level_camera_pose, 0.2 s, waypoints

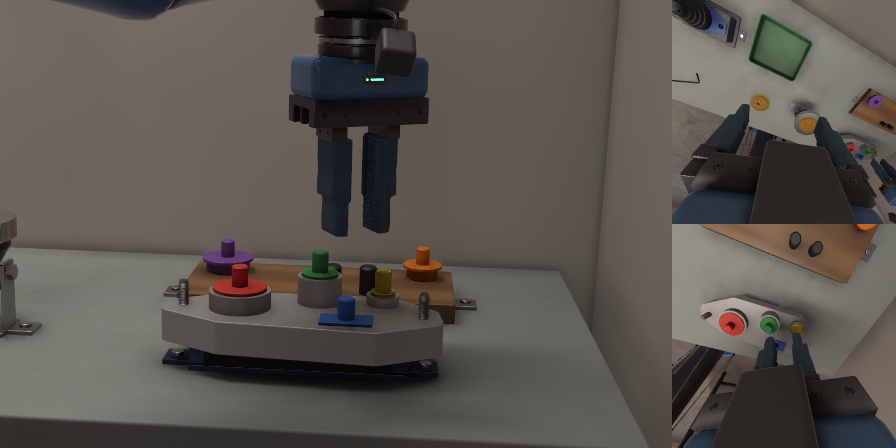R 20 176 787, 0 100 0, 91 0 42, 25. L -424 20 934, 0 100 0, 98 0 18, 94. Camera 293, 1 23 97, 100 -3 0
R505544447500600500591500542025 L394505484500600500598500518094

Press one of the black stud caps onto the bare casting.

R507549469500600500576500566025
